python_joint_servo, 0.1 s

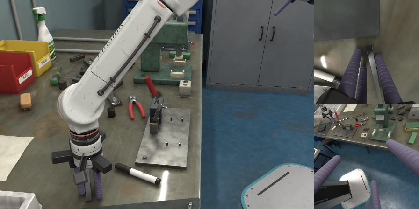R joints 128 76 53 144 103 38 -63, 413 -69 1051, 18 77 -61, 91 10 39, 116. L joints 149 75 -51 62 157 49 72, 207 879 732, 0 0 -100, 38 93 0, 38. Torso joints 735. Camera -333 1085 1283, 70 -53 -49, -60 -80 0
right.servo_j([2.229, 1.324, 0.918, 2.509, 1.802, 0.657, -1.096])
right.gripper.move(0.116)
left.servo_j([2.598, 1.302, -0.888, 1.078, 2.742, 0.850, 1.262])
left.gripper.move(0.038)
torso.move(0.735)

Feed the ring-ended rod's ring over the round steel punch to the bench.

right.servo_j([2.229, 1.320, 0.918, 2.509, 1.801, 0.656, -1.092])
left.servo_j([2.591, 1.305, -0.881, 1.076, 2.735, 0.850, 1.267])
left.gripper.move(0.022)
